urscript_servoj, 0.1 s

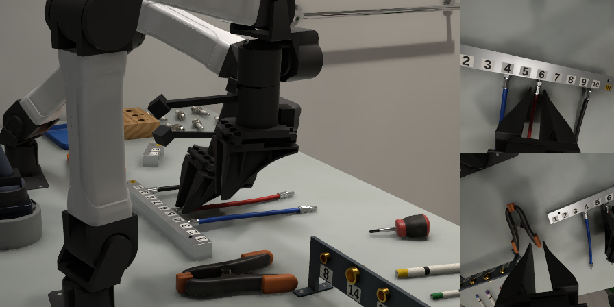R joints 19 -1 106 76 90 23, 267 -210 919, -2 0 -100, 8 100 0, 21. L joints 47 48 63 84 81 53, 275 -20 827, -29 8 -95, -11 99 12, 22. Camera -97 -1124 1278, 36 88 -30, 93 -37 2
servoj([0.3277, -0.0127, 1.8473, 1.3232, 1.5641, 0.4065]) # right
rq_move(184) # right
servoj([0.8194, 0.8423, 1.0966, 1.4641, 1.4117, 0.9287]) # left
rq_move(180) # left

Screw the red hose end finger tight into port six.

servoj([0.8194, 0.8504, 1.0689, 1.4892, 1.4117, 0.9287]) # left
